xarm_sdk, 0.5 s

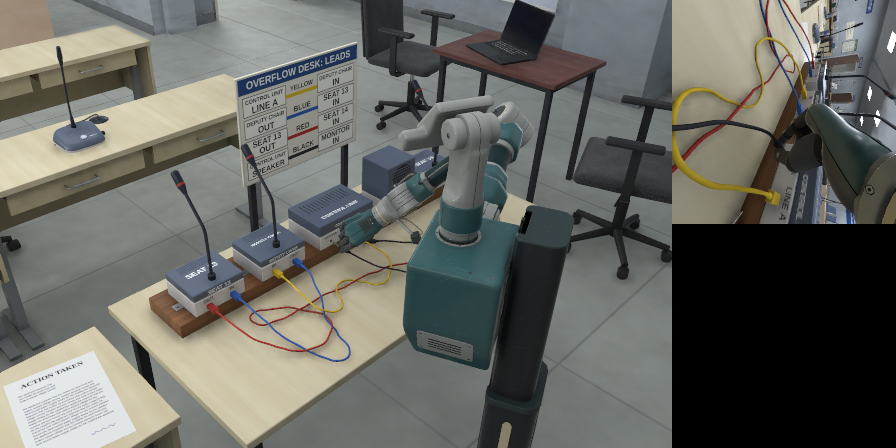R 426 -407 66, 57 -25 -78, 40 92 0, 1, tips 15 36 124, 16 59 126, 7 45 63, -10 43 55, -22 42 50. Base. Camera -131 993 1128, 32 -77 -55, -92 -39 0
arm.set_servo_cartesian([426.0, -407.4, 65.7, -179.8, 38.3, 156.4])
arm.set_gripper_position(11)
arm.move_thumb(15.4, 35.6, 123.8)
arm.move_index(15.7, 58.7, 125.8)
arm.move_middle(6.6, 45.1, 62.8)
arm.move_ring(-10.3, 43.2, 55.3)
arm.move_little(-22.3, 41.6, 50.3)
base.move(0.0, 0.0, 0.0)

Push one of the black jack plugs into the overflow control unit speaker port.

arm.set_servo_cartesian([428.7, -409.1, 66.3, -179.7, 38.4, 156.3])
arm.set_gripper_position(4)
arm.move_thumb(15.9, 44.2, 120.8)
arm.move_index(16.7, 49.5, 122.6)
arm.move_middle(6.5, 45.2, 62.8)
arm.move_ring(-10.7, 42.6, 55.8)
arm.move_little(-21.9, 41.6, 50.2)
base.move(-0.1, 0.1, 0.0)
